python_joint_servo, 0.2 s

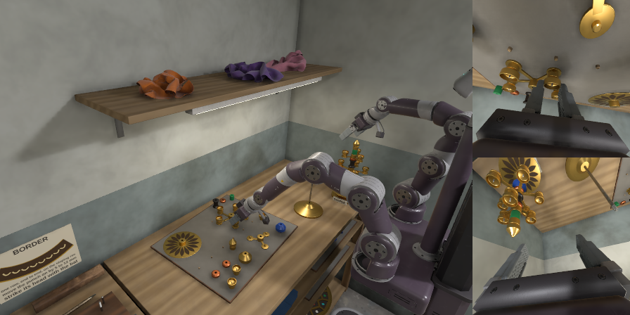R joints 15 -18 -8 121 1 47 -1, 372 -270 378, 59 -15 -79, 25 97 0, 94. L joints 6 27 37 77 -4 2 4, 621 244 49, 60 6 -79, -10 100 0, 30. Torso joints 592. Base. Camera -61 1011 843, 60 -67 -43, -74 -67 2
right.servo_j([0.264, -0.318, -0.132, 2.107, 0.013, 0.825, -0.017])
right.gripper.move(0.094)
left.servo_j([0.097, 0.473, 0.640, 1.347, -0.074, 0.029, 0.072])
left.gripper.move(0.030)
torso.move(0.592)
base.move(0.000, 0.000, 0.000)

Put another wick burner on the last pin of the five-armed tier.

right.servo_j([0.264, -0.318, -0.132, 2.111, 0.013, 0.820, -0.017])
left.servo_j([0.097, 0.477, 0.646, 1.329, -0.068, 0.032, 0.066])
left.gripper.move(0.000)
torso.move(0.593)
